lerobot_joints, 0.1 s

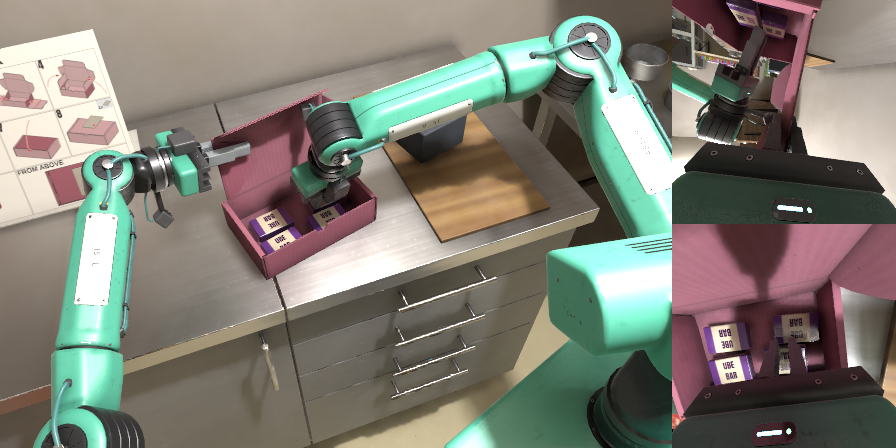R joints 116 19 -107 94 -84 77 -104, 631 -29 47, 31 -3 -95, -5 -100 1, 14. L joints 86 34 -69 70 -29 66 -67, 707 69 175, -8 -98 -18, 100 -8 0, 9. Torso joints 444. Base. Camera 48 333 786, 54 -36 -76, -60 -80 -4
{"right_j1.pos": 115.9, "right_j2.pos": 18.9, "right_j3.pos": -106.7, "right_j4.pos": 94.4, "right_j5.pos": -84.3, "right_j6.pos": 76.9, "right_j7.pos": -103.5, "right_grip.pos": 12, "left_j1.pos": 85.9, "left_j2.pos": 33.5, "left_j3.pos": -69.3, "left_j4.pos": 69.6, "left_j5.pos": -29.3, "left_j6.pos": 65.6, "left_j7.pos": -67.2, "left_grip.pos": 8, "t1.pos": 444.3, "forward.pos": 0.0, "left.pos": 0.0, "turn_left.pos": 0.0}

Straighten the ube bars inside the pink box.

{"right_j1.pos": 114.6, "right_j2.pos": 18.9, "right_j3.pos": -107.2, "right_j4.pos": 92.1, "right_j5.pos": -85.1, "right_j6.pos": 76.4, "right_j7.pos": -105.4, "right_grip.pos": 12, "left_j1.pos": 85.8, "left_j2.pos": 33.6, "left_j3.pos": -69.2, "left_j4.pos": 69.6, "left_j5.pos": -29.2, "left_j6.pos": 65.6, "left_j7.pos": -67.3, "left_grip.pos": 0, "t1.pos": 444.5, "forward.pos": -0.1, "left.pos": 0.1, "turn_left.pos": 0.0}
